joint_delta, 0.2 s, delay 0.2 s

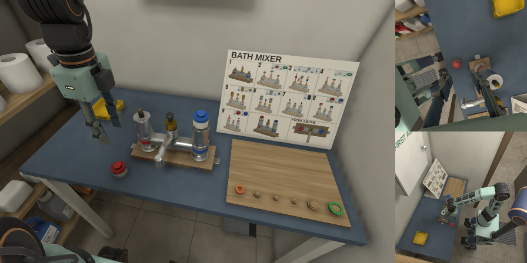R joints -45 1 -33 127 1 52 101, 358 69 183, 0 0 -100, 100 -2 0, 54. Torso joints 320. Base. Camera 62 -217 528, 69 12 -71, 19 -98 2

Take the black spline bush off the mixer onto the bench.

R569581470348551592381500 B500500500
